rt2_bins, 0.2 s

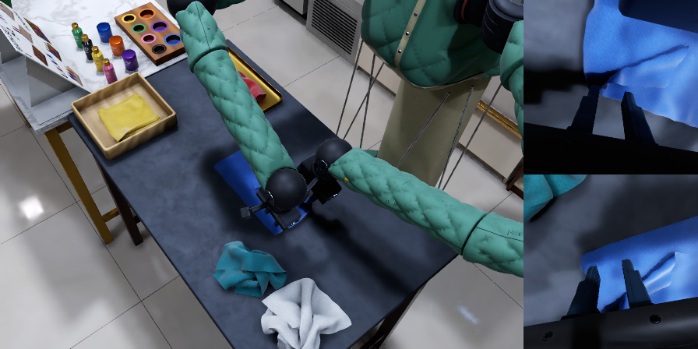R 642 190 52, -4 -27 -96, 12 -96 26, 29. L 533 179 52, 10 -25 -96, 9 -96 26, 29. Base. Camera 992 712 1104, -30 -50 -81, -86 51 0

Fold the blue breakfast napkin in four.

0 130 123 146 145 132 115 188 127 133 145 148 124 116 189 128 128 128
